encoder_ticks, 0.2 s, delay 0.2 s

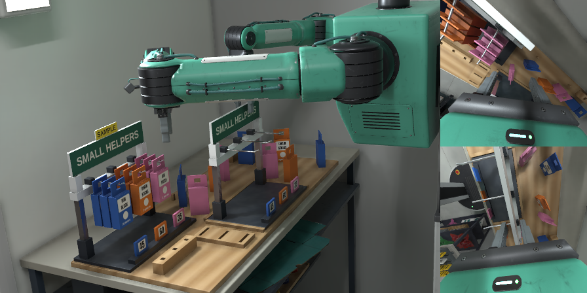R joints 87 38 -84 112 90 -94 -15, 522 -128 295, 0 1 -100, 100 0 0, 30. L joints 90 22 -91 80 89 -89 -94, 667 79 266, 0 0 -100, 47 -88 0, 72. Torso joints 788. Base. Camera -272 1444 724, 47 -83 -29, -88 -47 -8
3043,2478,1091,3327,3067,975,1874,30,3066,2301,1014,2961,3065,1041,978,72,788,0,0,2048

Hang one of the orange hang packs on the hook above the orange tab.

3055,2505,1101,3338,3076,955,1840,30,3067,2300,1013,2961,3065,1040,978,72,788,0,0,2048
